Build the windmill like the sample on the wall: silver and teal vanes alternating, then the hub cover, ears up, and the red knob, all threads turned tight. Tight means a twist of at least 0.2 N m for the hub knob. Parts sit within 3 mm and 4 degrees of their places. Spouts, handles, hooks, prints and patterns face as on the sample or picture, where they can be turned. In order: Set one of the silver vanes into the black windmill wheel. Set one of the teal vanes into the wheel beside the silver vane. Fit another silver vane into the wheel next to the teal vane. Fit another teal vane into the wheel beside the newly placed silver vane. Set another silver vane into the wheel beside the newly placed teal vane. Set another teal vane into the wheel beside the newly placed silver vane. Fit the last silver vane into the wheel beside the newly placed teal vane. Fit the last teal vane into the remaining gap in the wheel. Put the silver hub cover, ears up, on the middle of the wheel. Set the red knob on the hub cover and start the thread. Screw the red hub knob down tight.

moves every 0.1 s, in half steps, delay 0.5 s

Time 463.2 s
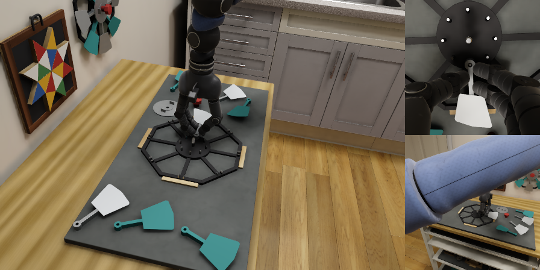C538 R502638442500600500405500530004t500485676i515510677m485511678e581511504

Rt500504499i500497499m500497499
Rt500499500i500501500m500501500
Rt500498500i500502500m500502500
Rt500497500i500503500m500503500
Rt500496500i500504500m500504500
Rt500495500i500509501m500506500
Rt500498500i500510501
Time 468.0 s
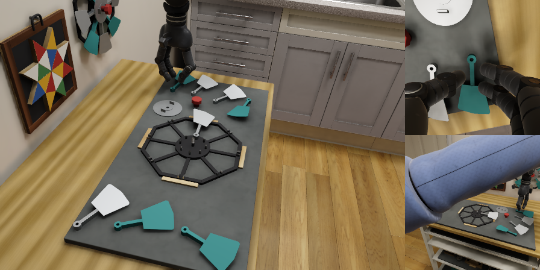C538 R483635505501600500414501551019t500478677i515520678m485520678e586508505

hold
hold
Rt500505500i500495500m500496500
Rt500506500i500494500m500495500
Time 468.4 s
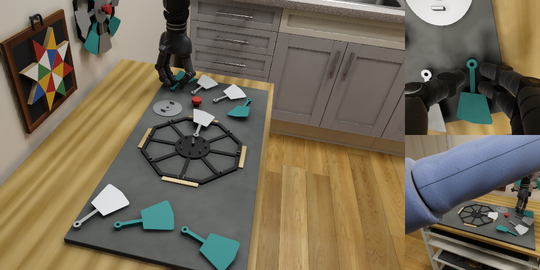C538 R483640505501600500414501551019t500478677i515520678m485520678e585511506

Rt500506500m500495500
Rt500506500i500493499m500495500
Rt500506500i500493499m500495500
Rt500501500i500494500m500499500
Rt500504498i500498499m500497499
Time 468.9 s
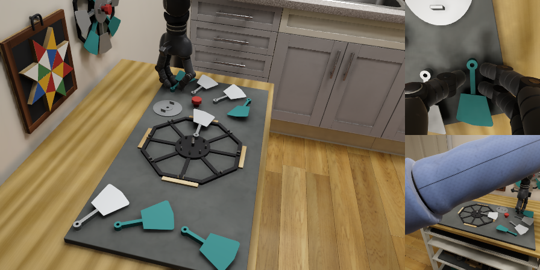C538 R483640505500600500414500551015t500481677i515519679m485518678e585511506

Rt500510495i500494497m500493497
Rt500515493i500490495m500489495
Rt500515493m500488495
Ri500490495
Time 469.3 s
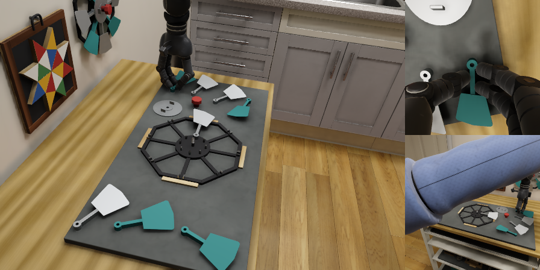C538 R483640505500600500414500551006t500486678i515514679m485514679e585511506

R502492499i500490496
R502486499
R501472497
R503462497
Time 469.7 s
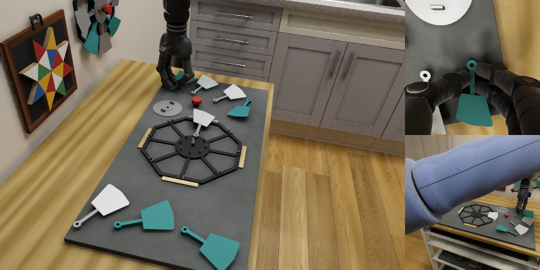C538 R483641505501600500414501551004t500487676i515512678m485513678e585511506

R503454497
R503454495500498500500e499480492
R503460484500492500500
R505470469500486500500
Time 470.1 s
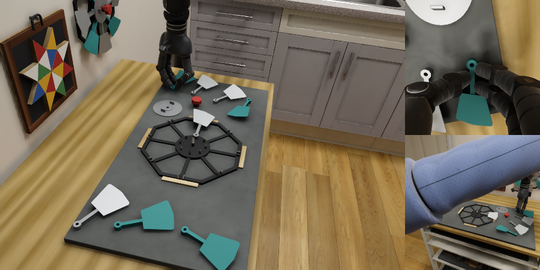C538 R483638505501600500414501551004t500487676i515512678m485513678e585510506

R508482447500478500500
R514492426500468500500
R516496407499460498500
R514496399497456499500e484490488
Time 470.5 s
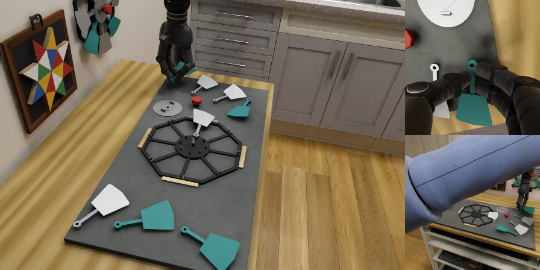C538 R483630504500600500413500549004t500487676i515512678m485513678e587504504

R514498395498452501500
R516498394498452501500
R516500394497454499500
R516504392499452498500e467498483
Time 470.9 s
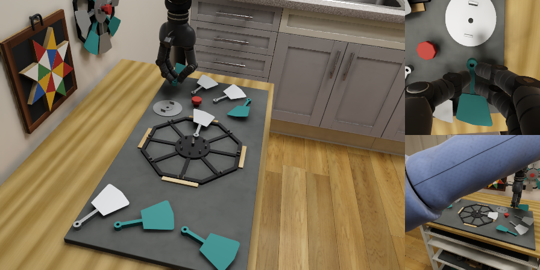C538 R485628489500600501404500528004t500487676i515512678m485513678e587501503

R514510395499454498500e465498482
R514512401497458499500e462502481
R513514416498464501500e468506485
R512514433498470501500e470506486
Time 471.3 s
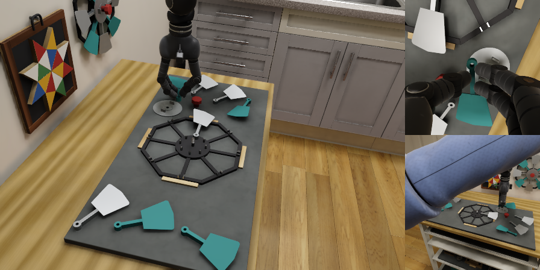C538 R488628466500600500400500493004t500487676i515512678m485513678e583498500

R509512457498480501500
R505512477498490501500
R503508491
hold
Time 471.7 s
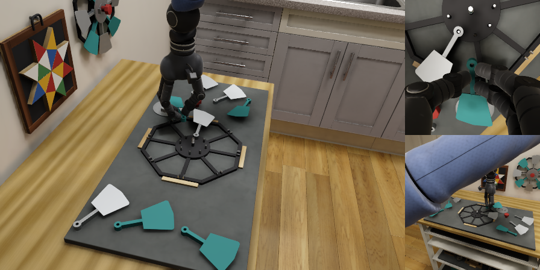C538 R491631446500600501407501462004t500487676i515512678m485513678e575497495

R502498499498500501500
hold
hold
hold
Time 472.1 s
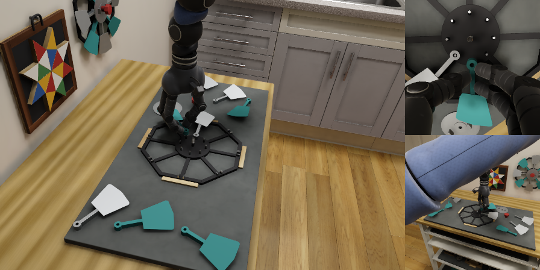C538 R492634440500600501411500453003t500487676i515512678m485513678e572498493

hold
R504496501
R505498503502498499500
R505500503
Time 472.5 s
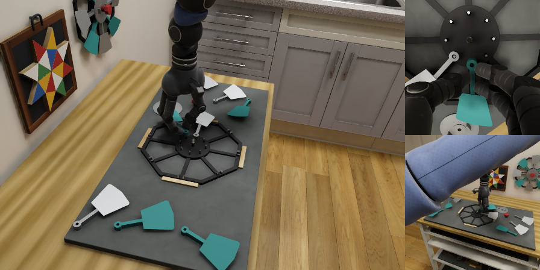C538 R491634439500600500412500453003t500487676i515512678m485513678e572498494

R502504499
R502506499
R504506499
R504506499
R502506499
R502506499
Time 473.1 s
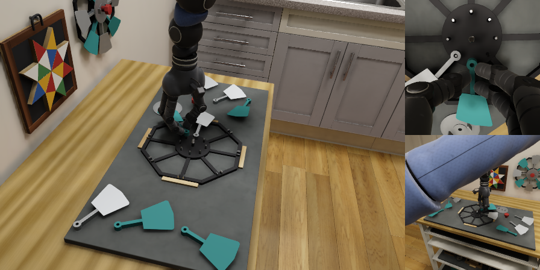C538 R492635440500600500412500453003t500487676i515512678m485513678e572498494

R502504499
hold
hold
Rt500511495i500492497m500491496
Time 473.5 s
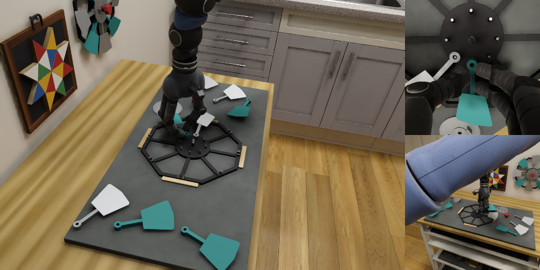C538 R492637440500600500412501453004t500487676i515512678m485513678e571499494

Rt500504499i500497499m500497499
Rt500499500i500501500m500501500
Rt500498500i500502500m500502500
Rt500497500i500503500m500503500
Rt500496500i500504500m500504500
Rt500494500i500506500m500505500
Rt500496500i500507500m500503500
hold
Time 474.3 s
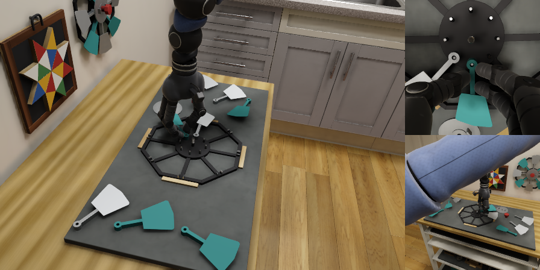C538 R492638440500600500412500453008t500485677i515514678m485515678e571500494

Ri500504501
hold
R504492499
R504486499
R502474499i500499500
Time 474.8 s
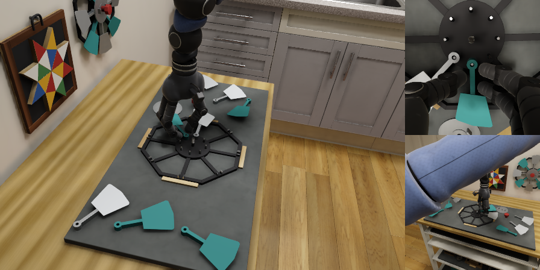C538 R492638440500600500412500453018t500479677i515520678m485519678e571500494

R502462499i500497500
R502458499500502500500
R503458503500504500500
R504470520500510500500
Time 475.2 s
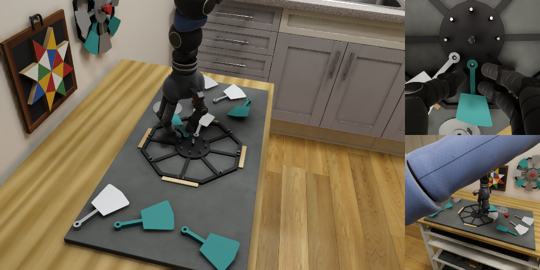C538 R492637440500600500412500453020t500479677i515523678m485519678e572499494

R508480539500520500500e526502515
R513490567500536500500e538510526
R516492587500546500500e546514531
R517496599500554500500e547512529
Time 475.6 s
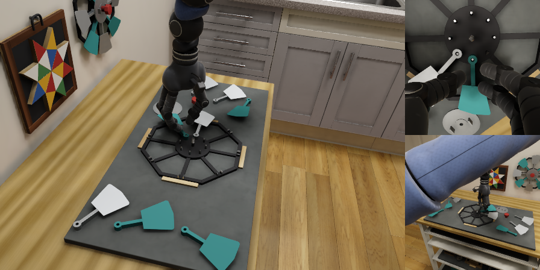C538 R492630441500600500411500454018t500479677i515520678m485519678e575496494

R518496608503558501500
R520496607503558501500
R520496607502558499500
R519500610502558499500
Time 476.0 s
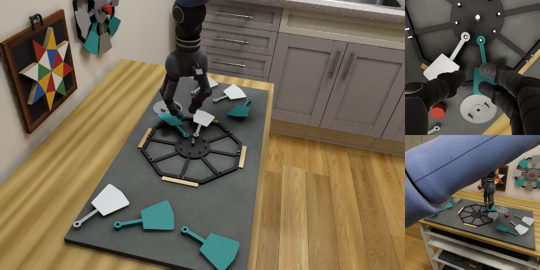C538 R494627454500600499403500476018t500479677i515520678m485519678e584497499

R517504606503556501500e526502510
R517506593503550501500
R516506575502540499500
R510506549502528499500
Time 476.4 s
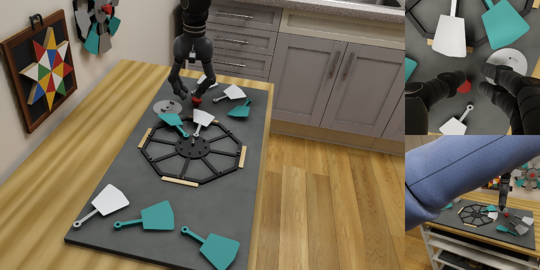C538 R497627477500600499402500520018t500479677i515520678m485519678e595497504

R505506528503516501500
R503502510503506501500
R505500503
R504498499
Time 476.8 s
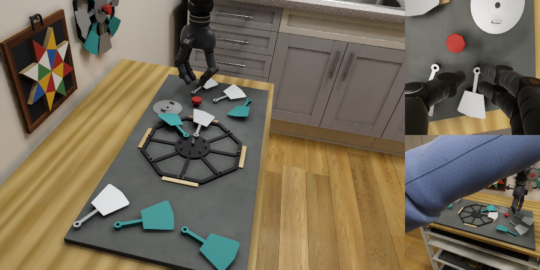C538 R500629497500600499416501554018t500479677i515520678m485519678e601497506

hold
hold
R501500497
R501504496
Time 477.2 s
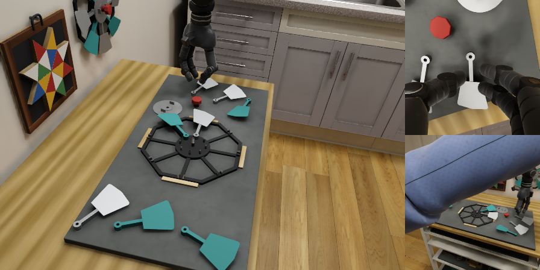C538 R501631502500600500420500560018t500479677i515520678m485519678e602498507

R503510495
R503516495
R503522495
R503524497
R503522497
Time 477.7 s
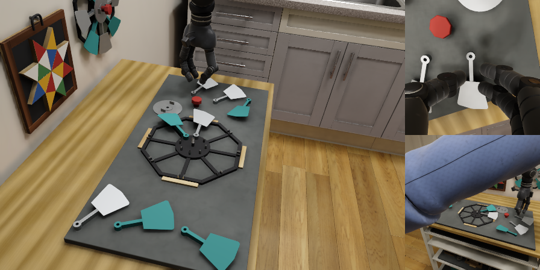C538 R501631501500600500420500560018t500479677i515520678m485519678e601499507

R501520497
R502514499
R502506499
hold
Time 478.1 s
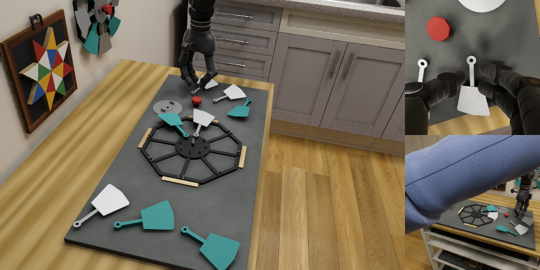C538 R501636500500600500420500560018t500479677i515520678m485519678e600501508

hold
Rt500505500i500494500m500495500
hold
Rt500506500m500495500
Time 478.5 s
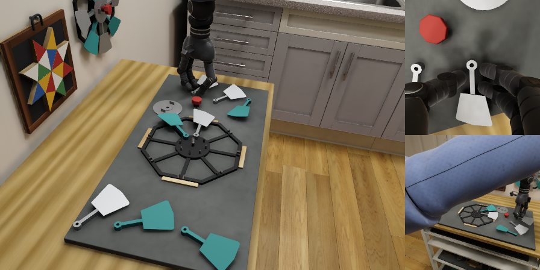C538 R501641500500600500420500560018t500479677i515520678m485519678e599503508

Rt500505500i500493499m500495500
Rt500505500i500493499m500495500
Rt500501500i500497500m500500499
Rt500506497i500496498m500496498
Rt500511494i500492496m500491496
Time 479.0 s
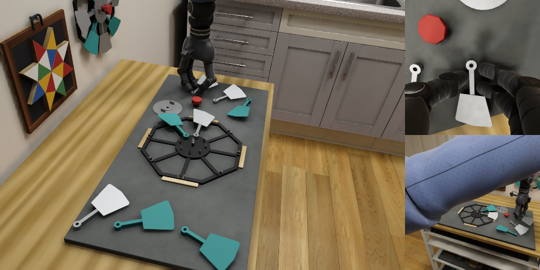C538 R501640500500600500420500560011t500483677i515517679m485516678e599504508

Rt500515493i500489495m500488495
hold
R504494499
R504490499
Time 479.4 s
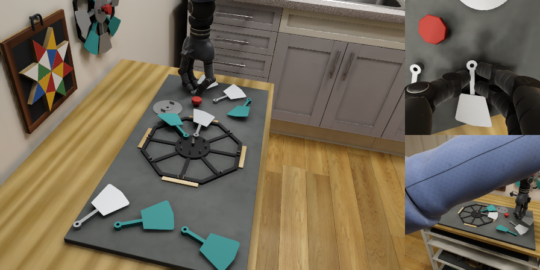C538 R501640500500600500420500560006t500486677i515514679m485514678e599504508

R502480499
R502468499
R501460497
R503456497
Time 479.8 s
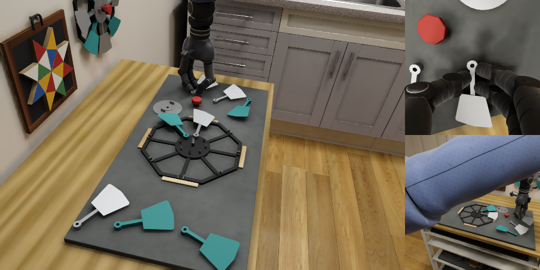C538 R501641500500600500420500560004t500487676i515513678m485513678e599503508

R501460491500496500500
R499464484500488500500e493486492
R493474466499474498500e482488489
R489484447499460498500
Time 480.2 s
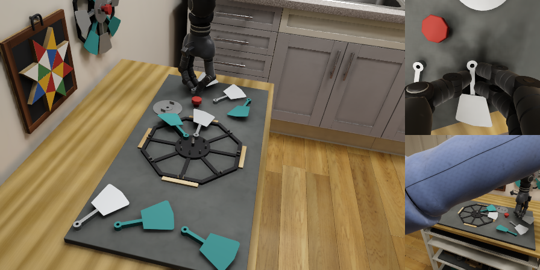C538 R501636501500600500420500560004t500487676i515513678m485513678e601501508

R487494428500444500500
R484498413500432500500
R481498401500424500500
R480498399499422498500e450500481
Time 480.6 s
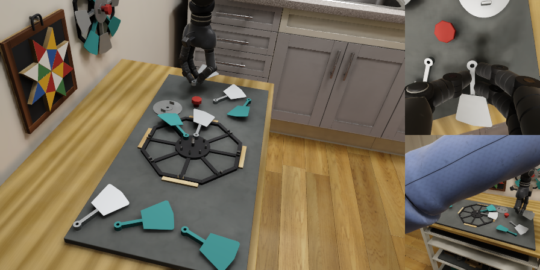C538 R500629498500600500416500555004t500487676i515513678m485513678e600496506

R481498397497420499500e446498475
R481498397497420499500e445498474
R481500397498420501500e444498470
R479504397498420501500e440494465
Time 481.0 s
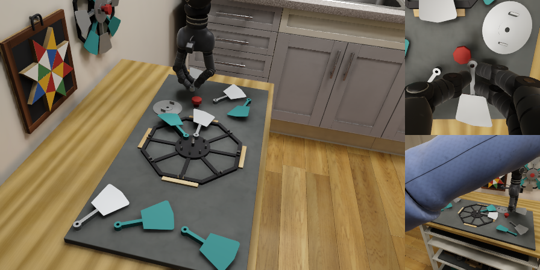C538 R497628482500600501401500514004t500487676i515513678m485513678e593496503

R480510399497422499500e437492460
R483512407497426499500e437490455
R486512418498436501500e444490457
R487510435498450501500
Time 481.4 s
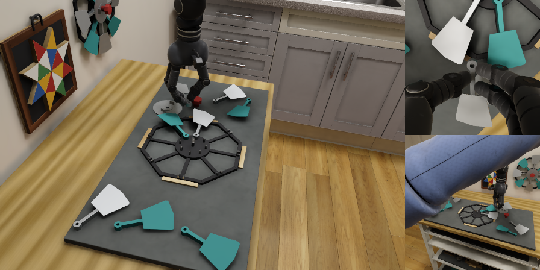C538 R492628460501600501410501456004t500487676i515513678m485513678e582493496

R492510456498464501500
R496510476498480501500
R501506489499492503500
R501502496499498503500
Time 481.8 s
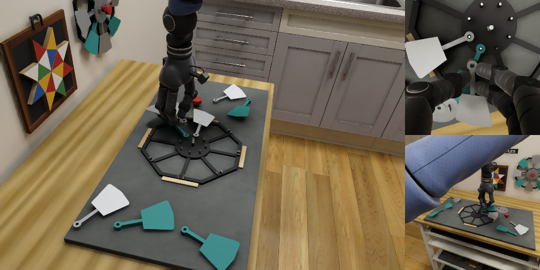C538 R488631439501600501449501414004t500487676i515513678m485513678e568489486

hold
hold
hold
R504498501
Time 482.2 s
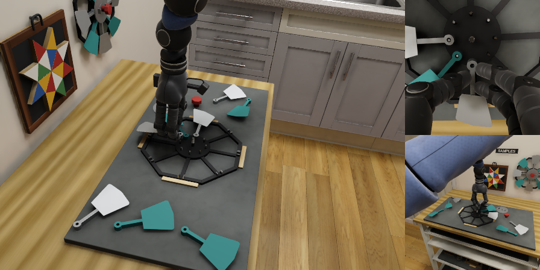C538 R486634431501600501470501405004t500487676i515513678m485513678e563489481

R505498503500498500500
R505498503
R504500501
R504504501
R503506501
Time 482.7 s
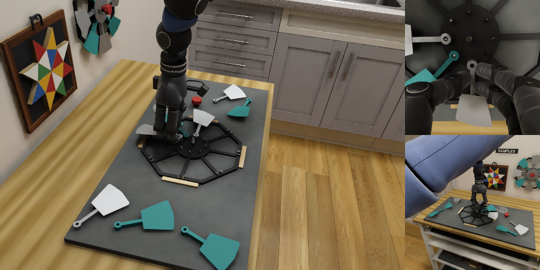C538 R486634431500600500470500404004t500487676i515513678m485513678e563489482

R502508499
R502508499
R504506499t500511495i500491496m500490496
R504504499
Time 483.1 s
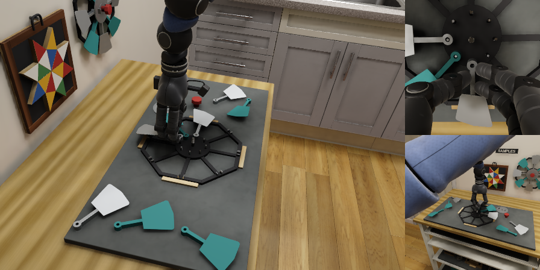C538 R486635431500600500471500404004t500487676i515513678m485513678e563489482

R502502499
R502500499
hold
hold
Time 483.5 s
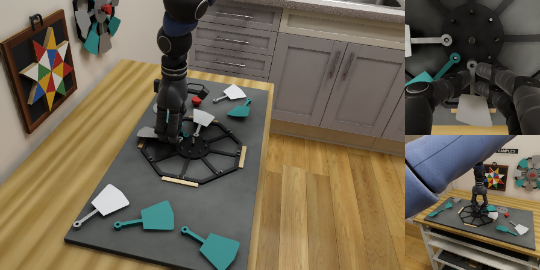C538 R486637431500600500471500404004t500487676i515513678m485513678e562491482

Rt500506498i500495498m500495498
Rt500501500i500499500m500499500
Rt500499500i500501500m500501500
Rt500497500i500503500m500503500
Rt500496500i500504500m500504500
Rt500494500i500505500m500505500
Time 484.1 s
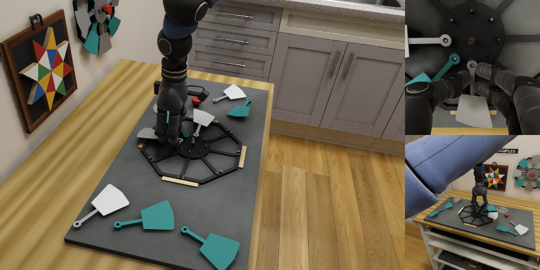C538 R486638431500600500471500404006t500486677i515514678m485514678e562491482

Ri500506500m500503500
Ri500506501
Ri500505501
Ri500504501
R502496499i500504501
R502492499
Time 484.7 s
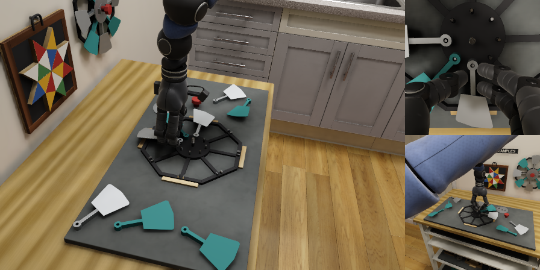C538 R486638432500600500471500404016t500480677i515518677m485519678e562491482

R504480499
R503468497i500499500
R503460497i500497500
R504458499500498500500
R506464506500496500500
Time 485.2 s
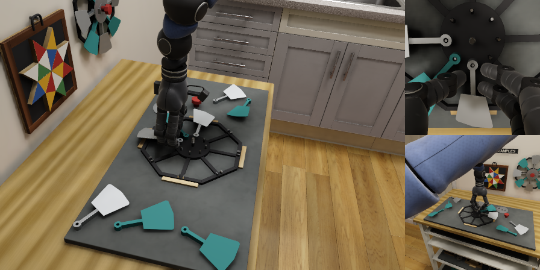C538 R486638432500600500471500404019t500479677i515522678m485519678e562491483

R514472512500490500500
R529482524500482500500
R545490540500472500500e541492523
R558496557500462500500e553472514
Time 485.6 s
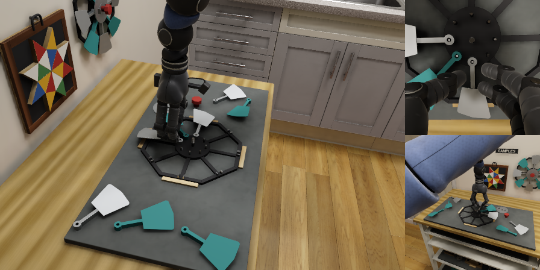C538 R486631431500600500472500404018t500479677i515521678m485519678e566488483

R570496568502454499500e563462511
R578494573501448497500e573466517
R581494577499446498500e576468515
R582496579500446500500e575466510
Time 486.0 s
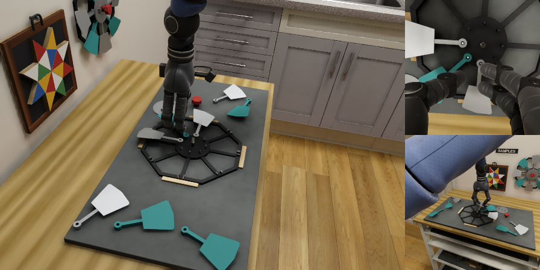C538 R492627437500600500485500401018t500479677i515520678m485519678e573485486

R582496579502446499500
R581498577502446499500
R581500577501446497500
R579502575501448497500
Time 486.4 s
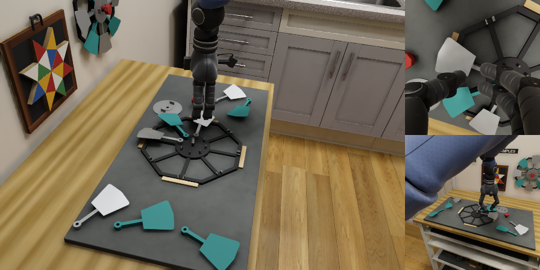C538 R508627452500600499523499403018t500479677i515520678m485519678e590476489

R576502572502450499500e547472489
R566504563502456499500e534478489
R554504550502464499500
R538504534500476500500
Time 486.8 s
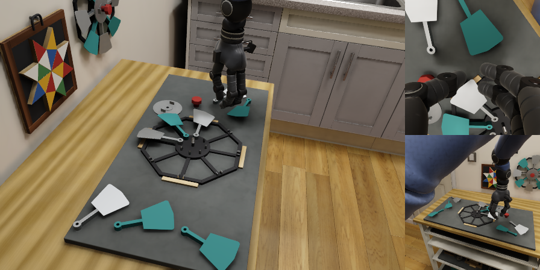C538 R525628469500600499559500419018t500479677i515520678m485519678e606468489

R523504518500486500500
R511502507
R504500501502498499500
R502500499
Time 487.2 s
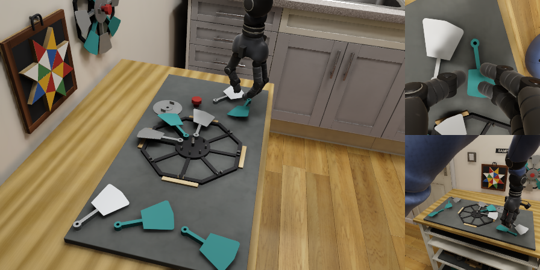C538 R539630483499600500582500443018t500479677i515520678m485519678e616462487

hold
hold
R502496499
hold
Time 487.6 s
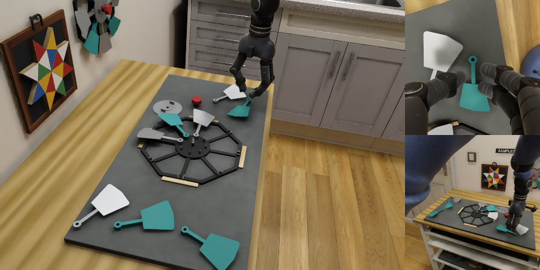C538 R542631486499600500586500449018t500479677i515520678m485519678e618462487

R501498497
R501500497
R503506495
R503516495
R503522495
R503524495
